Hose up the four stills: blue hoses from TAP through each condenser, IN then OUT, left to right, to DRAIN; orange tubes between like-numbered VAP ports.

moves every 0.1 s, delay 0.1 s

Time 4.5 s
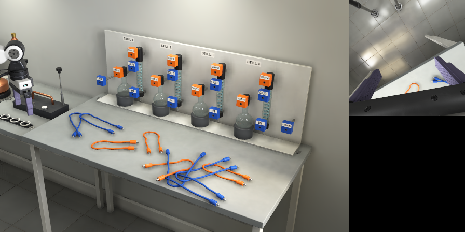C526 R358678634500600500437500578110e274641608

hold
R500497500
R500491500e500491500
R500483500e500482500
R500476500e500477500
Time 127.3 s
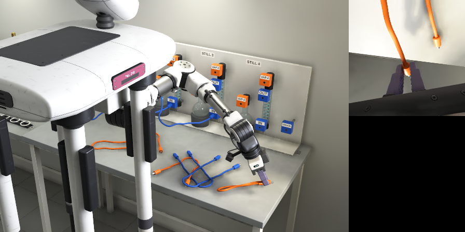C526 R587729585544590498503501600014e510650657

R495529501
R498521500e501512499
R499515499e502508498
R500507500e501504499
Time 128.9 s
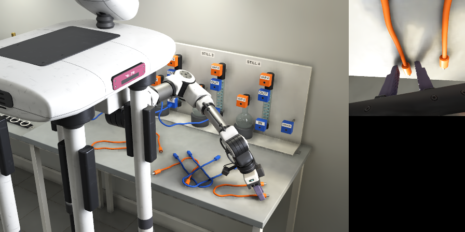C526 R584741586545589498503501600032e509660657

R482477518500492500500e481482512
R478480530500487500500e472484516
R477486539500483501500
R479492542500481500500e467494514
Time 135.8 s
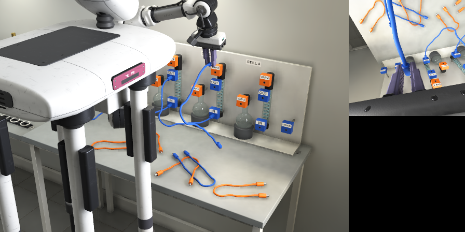C526 R536631631514597522413501550014e452606656

hold
hold
hold
hold
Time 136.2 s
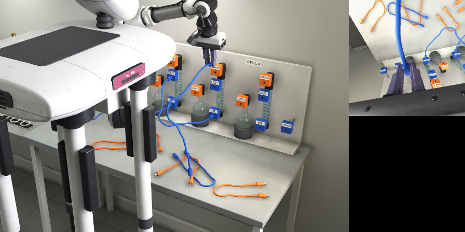C526 R536631631514597522413501550014e452606656

hold
hold
hold
hold
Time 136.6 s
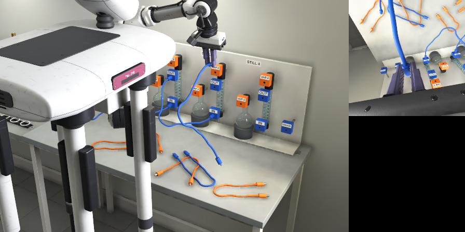C526 R536631631514597522413501550014e452606656

hold
hold
hold
hold
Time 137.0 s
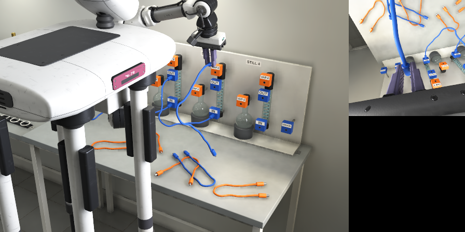C526 R536631631514597522413501550014e452606656

hold
hold
hold
hold
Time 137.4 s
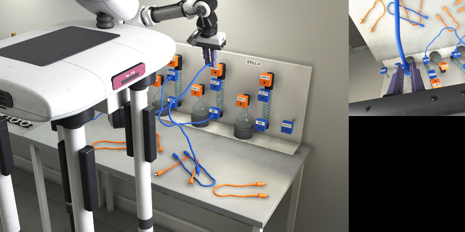C526 R536631631514597522413501550014e452606656

hold
hold
hold
hold
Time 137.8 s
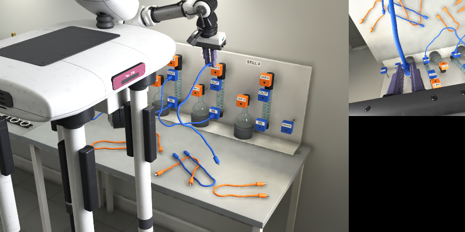C526 R536631631514597522413501550014e452606656

hold
hold
hold
hold
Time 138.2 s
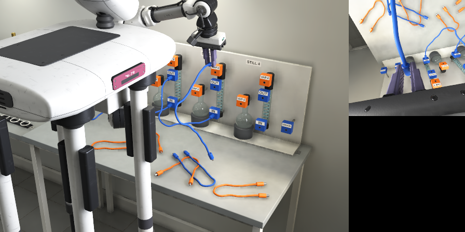C526 R536631631514597522413501550014e452606656

hold
hold
hold
hold
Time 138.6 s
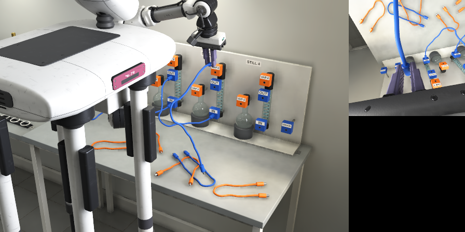C526 R536631631514597522413501550014e452606656

hold
hold
hold
hold
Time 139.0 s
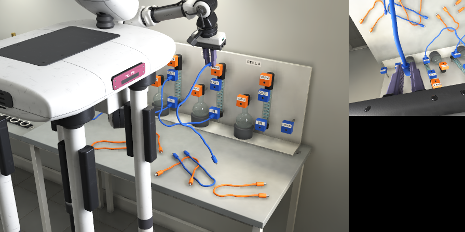C526 R536631631514597522413501550014e452606656

hold
hold
hold
hold
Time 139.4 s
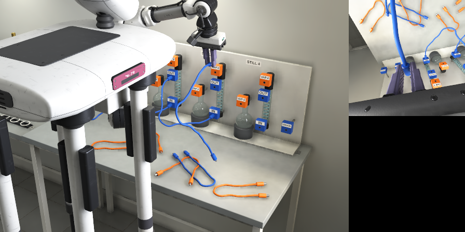C526 R536631631514597522413501550014e452606656

hold
hold
hold
hold
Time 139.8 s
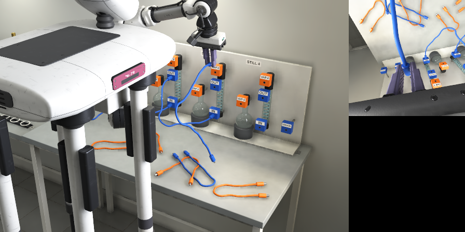C526 R536631631514597522413501550014e452606656

R510504509499500500500
R521509519
R530513527
R534514531500501500500
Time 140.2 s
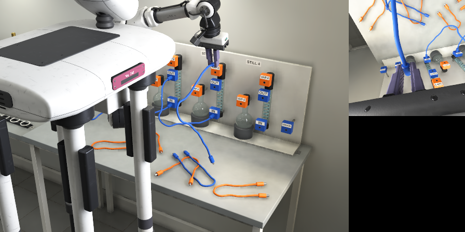C526 R540633635514597521413501550014e455607657

R536514532499501500500e523508505
R536515533499501500500e523508504
R531519535e519511505
R523524537502501499500e511515507
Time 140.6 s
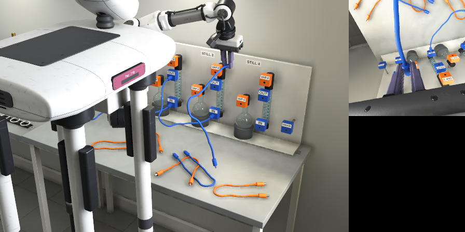C526 R555639649513597520414501551014e465611660

R509529536504501498500e496518509
R494533534505500497500e480520510
R482535531505500496500e468520509
R475535528505500496500
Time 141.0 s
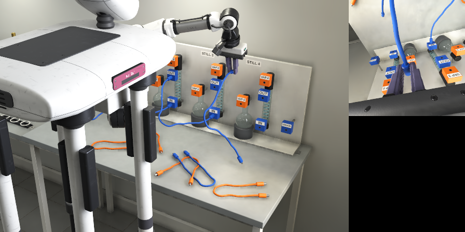C526 R559651665516596524414501551014e464618663

R473535527506500497500
R474535526506500497500
R475534526505500497500e465521501
R478533527504500497500e468519499
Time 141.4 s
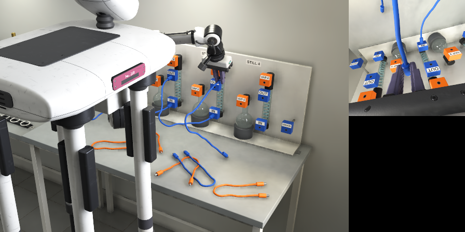C526 R548667677521592532414501551014e448628666

R486530528503500498500
R495526529502500499500
R501520526
R502515520
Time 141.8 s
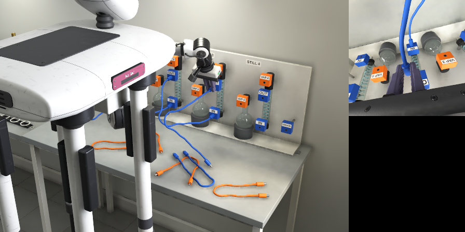C526 R542680689524590537414501552014e438636666

R502507511
R501502503
hold
hold
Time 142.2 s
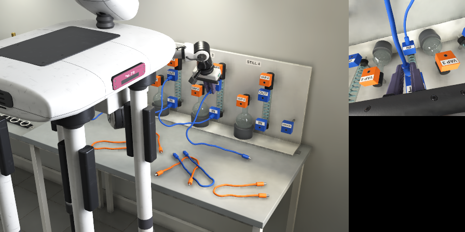C526 R542684695524590537414501551014e439639667

hold
hold
R500499500
hold
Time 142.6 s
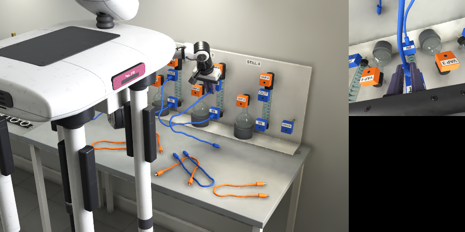C526 R542684695524590537414501551014e439639667

R500499499
hold
hold
hold
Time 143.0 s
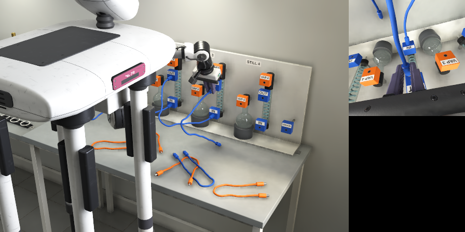C526 R542684695523590537414501551014e439639667

hold
R500500506
R500500511501500500500
R500500510
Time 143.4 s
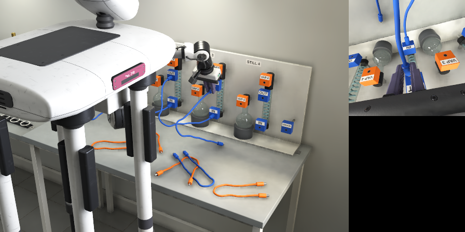C526 R542684696523590537414501551014e439639667

R501500508e500499500
R502500506e501498500
R502500505e501498500
R502500504
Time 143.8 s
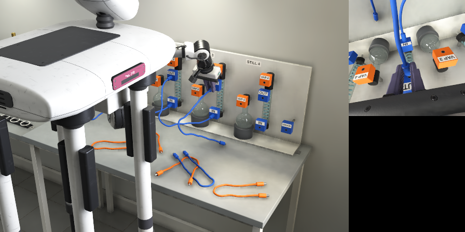C526 R543684699524589538414501551014e440639667

R503500505
R504500506
R504500506
R503500505
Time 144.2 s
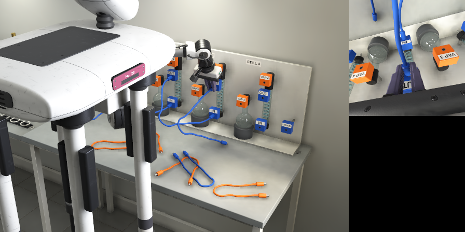C526 R544684701523590538414501551014e441639667

hold
hold
hold
R503500505
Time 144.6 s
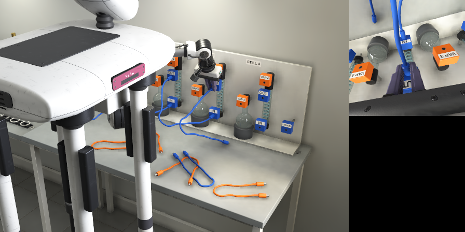C526 R544684702523590537414501551014e442639667

R504500507
R505500510503500502500
R507500512504500503500
R506500511500500497500
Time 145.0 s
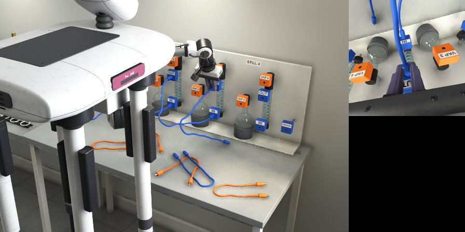C526 R544684702521590537414499552014e444639668

R505500509497500490500
R505500509499500493500
R505500509503500500500
R505500509504500502500
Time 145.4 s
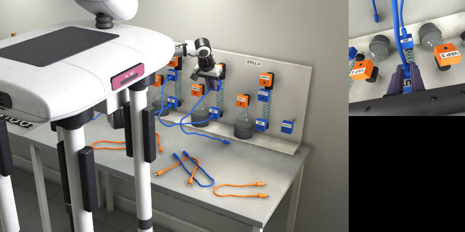C526 R545684703526590534414505551014e442641668

hold
hold
R502500504e498496499
R499500500
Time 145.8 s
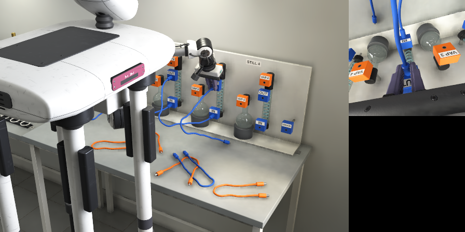C526 R545684703523591536414501551014e443640668

R499500499502500499500
hold
hold
R499500499500500500518
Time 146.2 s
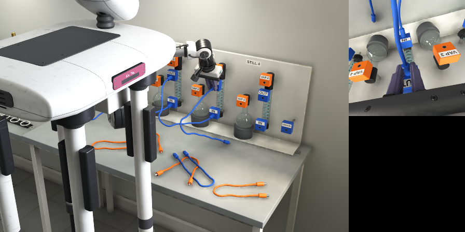C526 R545684703524589538414501551014e442639667

hold
R499500499
hold
hold
hold
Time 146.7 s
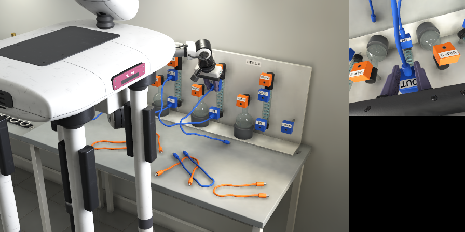C526 R544684703524589538414501551032e442639667

R498495497
R495486491
R497482480499501502500
R503484466498503505500
